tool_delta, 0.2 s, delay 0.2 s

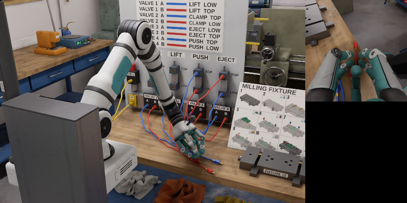R 158 749 1255, 44 64 -63, -78 62 8, 24, tips 0 -24 147, 23 -7 147, 8 12 147, 12 -17 93, -14 -4 146. Base. Camera 799, -1 38 93, 100 3 0

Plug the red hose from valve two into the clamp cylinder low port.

R499500503500500500501t500500500i500500500m500500500r500500501l500500500 B500500500
